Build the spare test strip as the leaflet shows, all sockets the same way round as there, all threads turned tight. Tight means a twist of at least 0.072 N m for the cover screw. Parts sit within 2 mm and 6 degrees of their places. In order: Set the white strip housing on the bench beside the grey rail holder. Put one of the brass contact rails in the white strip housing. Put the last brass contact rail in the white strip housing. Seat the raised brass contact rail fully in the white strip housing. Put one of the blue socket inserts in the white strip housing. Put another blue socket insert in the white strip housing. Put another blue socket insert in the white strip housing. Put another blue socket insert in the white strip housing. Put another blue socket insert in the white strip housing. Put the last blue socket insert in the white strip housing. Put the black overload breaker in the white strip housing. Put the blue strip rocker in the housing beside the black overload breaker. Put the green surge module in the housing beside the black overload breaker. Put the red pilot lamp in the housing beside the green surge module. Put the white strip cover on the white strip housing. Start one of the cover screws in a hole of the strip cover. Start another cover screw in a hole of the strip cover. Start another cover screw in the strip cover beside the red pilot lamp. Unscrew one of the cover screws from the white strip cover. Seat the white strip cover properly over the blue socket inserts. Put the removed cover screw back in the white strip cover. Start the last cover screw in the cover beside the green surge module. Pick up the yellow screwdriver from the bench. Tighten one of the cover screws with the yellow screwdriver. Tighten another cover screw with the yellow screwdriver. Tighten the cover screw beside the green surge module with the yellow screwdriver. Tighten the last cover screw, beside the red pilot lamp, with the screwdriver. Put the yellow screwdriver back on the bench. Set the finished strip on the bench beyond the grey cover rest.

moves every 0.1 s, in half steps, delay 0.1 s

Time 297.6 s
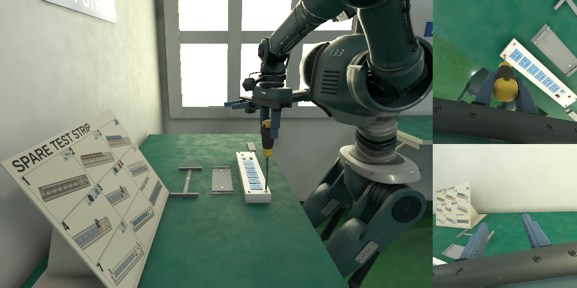C517 R514549542411506455455500589058e633539592 L537552432500600501445499584032e558468365

L500508500500466500500e492518494
Le496510495
hold
hold
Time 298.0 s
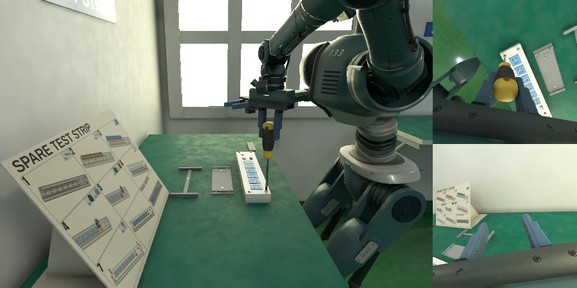C517 R514549542411506455455500589058e633539592 L537553432500600501423500564032e557470365

L500502500500550500500
L498502501500600500500
L498502501500618500500e492522491
L497502500500618500500
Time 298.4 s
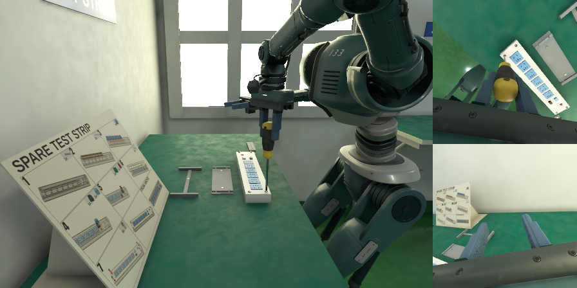C517 R514549542411506455455500589058e633540592 L537553432500600500450500587032e556472364

L498502501500620500500
L498502501500620500500e492518494
L498502501500620500500
L498502501502620499500e493518495
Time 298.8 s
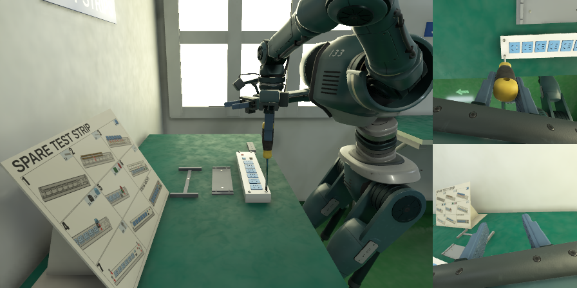C517 R514549542411506455455500589058e633539592 L537553432501600500535500594032e555476362

L498502501502620499500
L501502502503620500500e496516495
L501502502501620502500
L501502502500620500500
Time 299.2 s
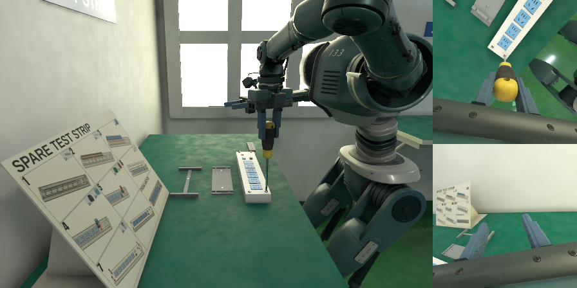C517 R514549542411506455455500589058e633539592 L537553432501600499595499532032e553480361

L500504500502620499500e496518495
L500504500502620499500
L501502502502620499500
L502502499502620499500e499514496
